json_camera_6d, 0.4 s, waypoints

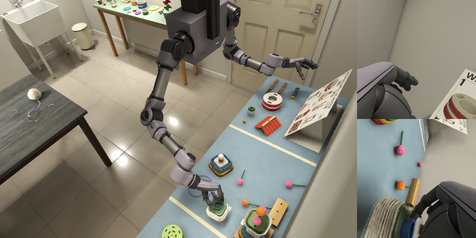R 174 375 1049, 39 92 -4, 91 -37 20, 17, tips 14 23 124, 22 66 125, 5 44 65, -12 41 58, -27 38 54. L 788 -282 1439, 65 75 -11, -76 64 -15, 96, tips 15 12 123, 26 -105 124, 5 -106 125, -16 -106 122, -40 -102 103. Base. Camera 1151, -13 -67 -73
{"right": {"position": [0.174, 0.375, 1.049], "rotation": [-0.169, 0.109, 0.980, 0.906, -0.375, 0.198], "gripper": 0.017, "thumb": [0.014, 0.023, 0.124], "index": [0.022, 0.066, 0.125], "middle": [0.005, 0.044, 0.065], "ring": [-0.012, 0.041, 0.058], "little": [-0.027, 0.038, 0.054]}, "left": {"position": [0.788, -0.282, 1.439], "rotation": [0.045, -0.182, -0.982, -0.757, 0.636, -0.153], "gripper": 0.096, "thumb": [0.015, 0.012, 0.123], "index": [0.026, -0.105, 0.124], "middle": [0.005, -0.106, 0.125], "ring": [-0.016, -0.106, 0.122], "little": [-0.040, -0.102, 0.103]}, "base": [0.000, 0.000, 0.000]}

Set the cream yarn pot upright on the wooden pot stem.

{"right": {"position": [0.172, 0.366, 1.039], "rotation": [-0.168, 0.109, 0.980, 0.905, -0.377, 0.197], "gripper": 0.002, "thumb": [0.016, 0.031, 0.123], "index": [0.021, 0.059, 0.123], "middle": [0.005, 0.045, 0.064], "ring": [-0.011, 0.041, 0.057], "little": [-0.027, 0.040, 0.051]}, "left": {"position": [0.788, -0.282, 1.439], "rotation": [0.046, -0.181, -0.982, -0.756, 0.636, -0.153], "gripper": 0.096, "thumb": [0.015, 0.012, 0.123], "index": [0.026, -0.105, 0.124], "middle": [0.005, -0.106, 0.125], "ring": [-0.016, -0.106, 0.122], "little": [-0.040, -0.102, 0.103]}, "base": [0.000, 0.000, 0.000]}
